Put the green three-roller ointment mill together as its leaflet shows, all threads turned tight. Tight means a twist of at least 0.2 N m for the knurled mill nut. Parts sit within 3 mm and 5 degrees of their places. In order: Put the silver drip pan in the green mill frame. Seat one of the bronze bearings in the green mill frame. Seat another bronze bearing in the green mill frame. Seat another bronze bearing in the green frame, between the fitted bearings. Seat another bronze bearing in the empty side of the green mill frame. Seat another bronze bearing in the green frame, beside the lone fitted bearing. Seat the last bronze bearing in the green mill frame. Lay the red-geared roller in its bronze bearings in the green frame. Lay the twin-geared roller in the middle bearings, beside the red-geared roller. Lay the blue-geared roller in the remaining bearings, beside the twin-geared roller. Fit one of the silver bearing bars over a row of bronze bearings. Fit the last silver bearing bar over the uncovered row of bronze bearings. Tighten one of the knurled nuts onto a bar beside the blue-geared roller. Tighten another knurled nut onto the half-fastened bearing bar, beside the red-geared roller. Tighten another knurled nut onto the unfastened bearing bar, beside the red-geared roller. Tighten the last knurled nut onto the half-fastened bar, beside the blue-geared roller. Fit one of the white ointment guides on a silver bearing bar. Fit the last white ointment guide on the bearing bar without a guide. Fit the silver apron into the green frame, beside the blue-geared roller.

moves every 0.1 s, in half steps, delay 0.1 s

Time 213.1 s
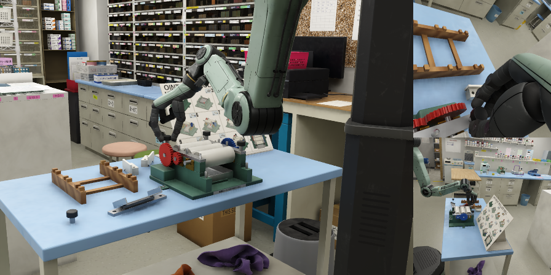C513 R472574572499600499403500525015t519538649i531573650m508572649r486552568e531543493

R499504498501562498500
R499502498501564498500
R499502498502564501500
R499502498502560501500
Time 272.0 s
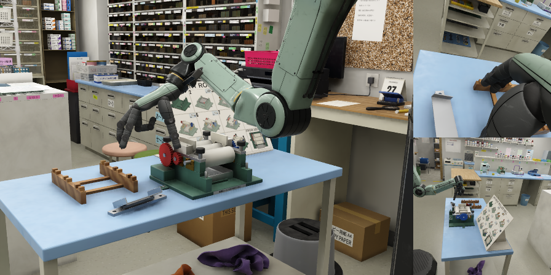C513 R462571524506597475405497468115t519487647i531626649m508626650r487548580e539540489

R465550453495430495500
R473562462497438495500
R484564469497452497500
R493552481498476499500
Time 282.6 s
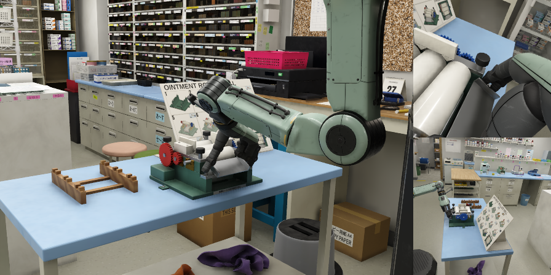C513 R518587545482595524579499562115t515476643i531629648m508627650r487551568e570546453

Rt500503501
hold
hold
R503472497
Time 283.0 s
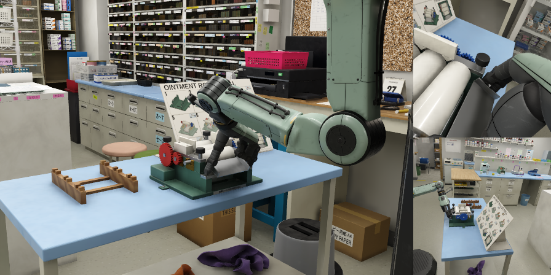C513 R518587545482595524579499562115t515480644i531628648m508627650r487551568e570546453

R508444494
R522442496t500501501i498500500m499500500
R537446500t500502501i497500500m498501500
R555440502i497501500
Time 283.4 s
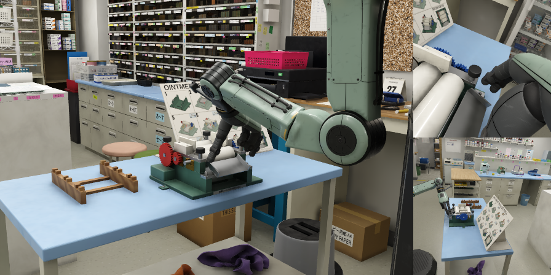C513 R520578544482595524579499562115t515481645i531628648m508627650r487551568e571546452

R567434506
R561440504
R547454502
R526476503i499502499
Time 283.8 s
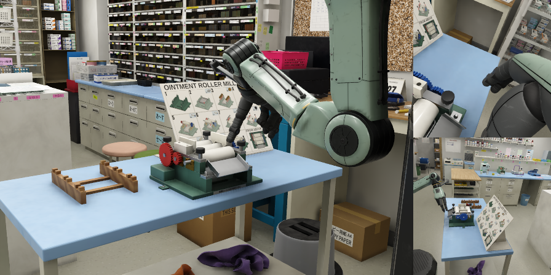C513 R534563545481595524578500562115t515482645i528627648m506628650r487551568e572545447

hold
Rm499500500
hold
hold
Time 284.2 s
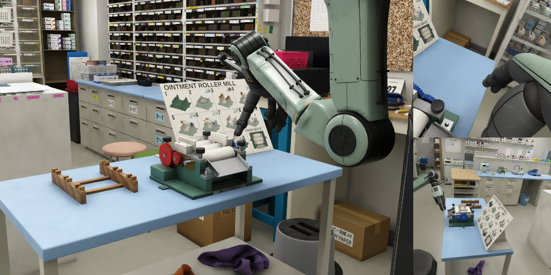C513 R536561545482595524579499562115t515482645i527626649m505628650r487551568e572545447

hold
hold
hold
hold
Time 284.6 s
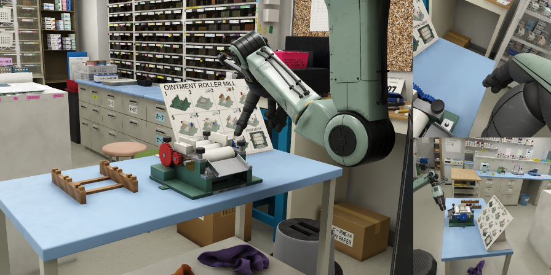C513 R536561545482595524579499562115t515482645i527626649m505628650r487551568e572545447

hold
hold
hold
hold
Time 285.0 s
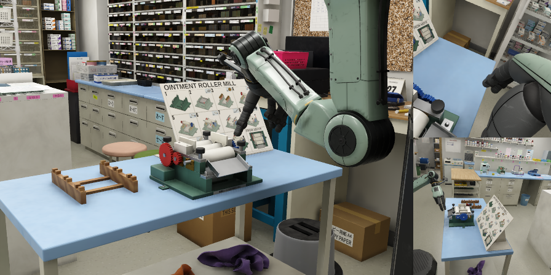C513 R536561545482595524579499562115t515482645i527626649m505628650r487551568e572545447

done
